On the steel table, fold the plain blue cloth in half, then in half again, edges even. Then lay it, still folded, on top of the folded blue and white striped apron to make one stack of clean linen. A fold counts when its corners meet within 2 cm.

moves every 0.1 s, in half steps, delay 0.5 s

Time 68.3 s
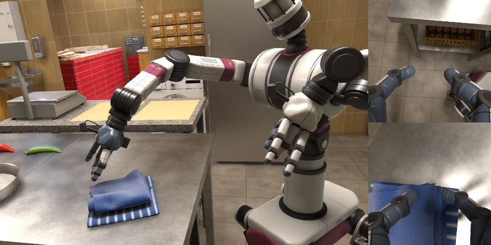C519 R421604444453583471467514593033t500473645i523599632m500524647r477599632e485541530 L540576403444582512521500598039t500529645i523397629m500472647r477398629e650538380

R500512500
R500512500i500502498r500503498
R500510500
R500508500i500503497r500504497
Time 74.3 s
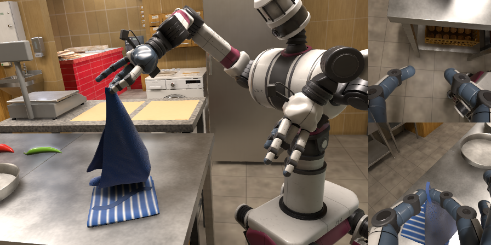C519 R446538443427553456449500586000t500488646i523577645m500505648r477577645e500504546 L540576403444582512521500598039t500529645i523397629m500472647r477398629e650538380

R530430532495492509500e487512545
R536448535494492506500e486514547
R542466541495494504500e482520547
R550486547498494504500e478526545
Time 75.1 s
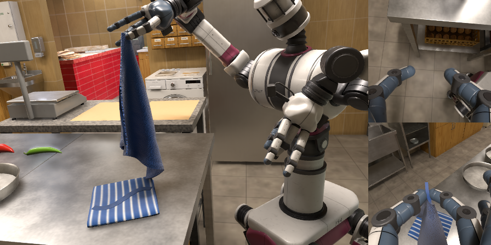C519 R461506455428538443438500578000t500488646i523577645m500505648r477577645e502500567 L540576403444582512521500598039t500529645i523397629m500472647r477398629e650538380

R553512549501496498500e491522538
R549508544501496498500e491522534
R543506539501496498500
R531506530
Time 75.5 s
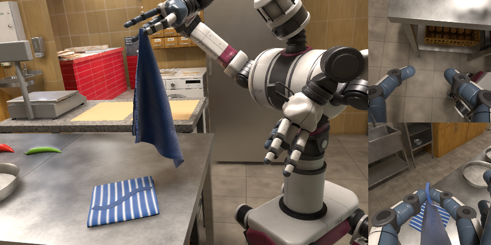C519 R472506466429537440435500576000t500488646i523577645m500505648r477577645e499505577 L540576403444582512521500598039t500529645i523397629m500472647r477398629e650538380

R520504518500498500500
R508504507
hold
hold
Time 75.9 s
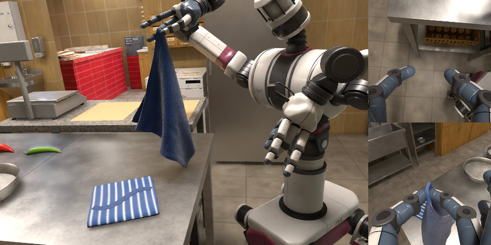C519 R481508474431537438433500574000t500488646i523577645m500505648r477577645e498508583 L540576403444582512521500598039t500529645i523397629m500472647r477398629e650538380

hold
hold
hold
hold
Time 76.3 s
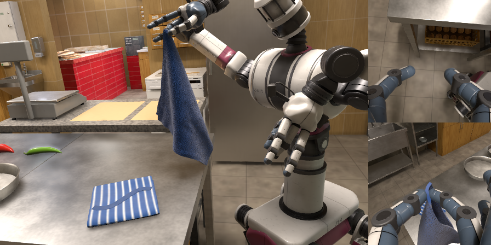C519 R485508478432537437432500573000t500488646i523577645m500505648r477577645e499509587 L540576403444582512521500598039t500529645i523397629m500472647r477398629e650538380

hold
hold
hold
hold
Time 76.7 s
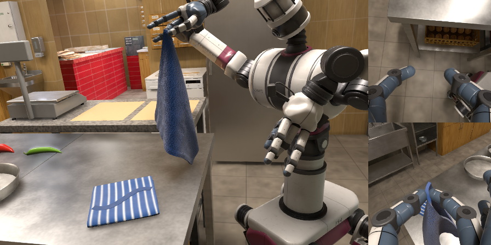C519 R485508478432537437432500573000t500488646i523577645m500505648r477577645e499509587 L540576403444582512521500598039t500529645i523397629m500472647r477398629e650538380

hold
hold
hold
hold
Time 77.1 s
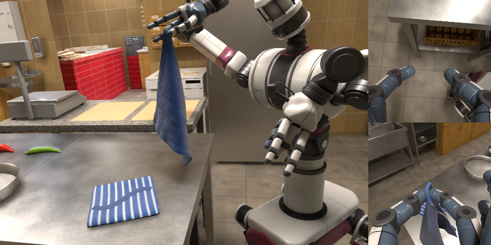C519 R485508478432537437432500573000t500488646i523577645m500505648r477577645e499509587 L540576403444582512521500598039t500529645i523397629m500472647r477398629e650538380

hold
hold
hold
hold
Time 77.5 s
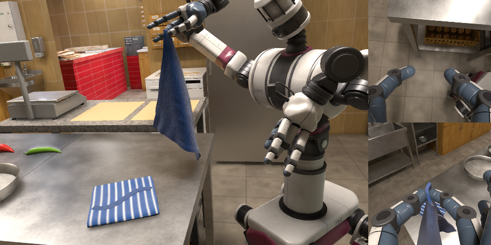C519 R485508478432537437432500573000t500488646i523577645m500505648r477577645e499509587 L540576403444582512521500598039t500529645i523397629m500472647r477398629e650538380

hold
hold
hold
hold
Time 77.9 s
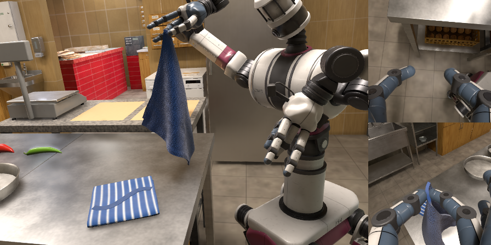C519 R485508478432537437432500573000t500488646i523577645m500505648r477577645e499509587 L540576403444582512521500598039t500529645i523397629m500472647r477398629e650538380

hold
hold
hold
hold
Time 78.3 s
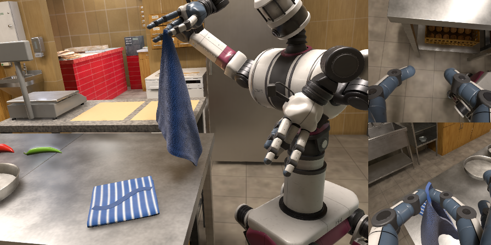C519 R485508478432537437432500573000t500488646i523577645m500505648r477577645e499509587 L540576403444582512521500598039t500529645i523397629m500472647r477398629e650538380

hold
hold
hold
hold
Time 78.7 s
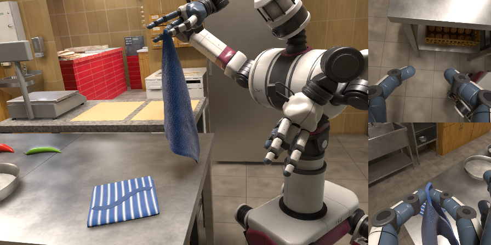C519 R485508478432537437432500573000t500488646i523577645m500505648r477577645e499509587 L540576403444582512521500598039t500529645i523397629m500472647r477398629e650538380

hold
hold
hold
hold
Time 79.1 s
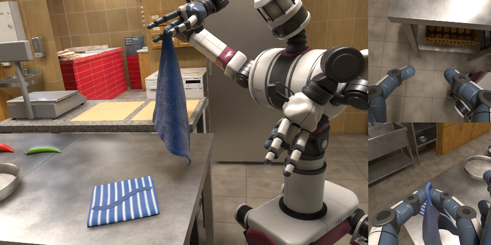C519 R485508478432537437432500573000t500488646i523577645m500505648r477577645e499509587 L540576403444582512521500598039t500529645i523397629m500472647r477398629e650538380

hold
hold
hold
hold
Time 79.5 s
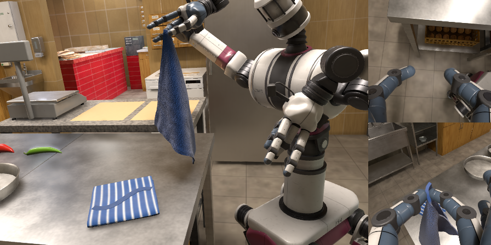C519 R485508478432537437432500573000t500488646i523577645m500505648r477577645e499509587 L540576403444582512521500598039t500529645i523397629m500472647r477398629e650538380

hold
hold
hold
hold
